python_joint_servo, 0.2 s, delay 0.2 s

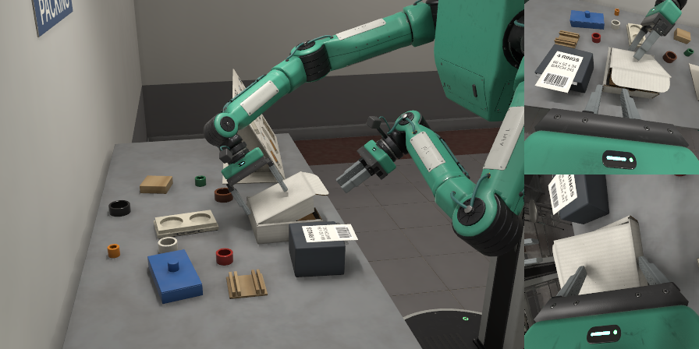R joints 73 9 -97 48 120 -82 -52, 634 -2 881, -48 37 -80, 86 0 -51, 100. L joints 36 29 -83 131 -13 -99 81, 449 64 935, 79 0 -61, -1 -100 0, 35. Torso joints 725. Base. Camera 841 1317 1494, -14 -92 -38, -99 16 -2
right.servo_j([1.274, 0.157, -1.686, 0.830, 2.096, -1.436, -0.901])
right.gripper.move(0.100)
left.servo_j([0.625, 0.511, -1.440, 2.283, -0.233, -1.735, 1.409])
left.gripper.move(0.035)
torso.move(0.725)
base.move(0.000, 0.000, 0.000)

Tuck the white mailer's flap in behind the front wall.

right.servo_j([1.274, 0.160, -1.686, 0.838, 2.096, -1.433, -0.897])
left.servo_j([0.709, 0.279, -1.151, 2.073, 0.375, -1.902, 1.261])
left.gripper.move(0.040)
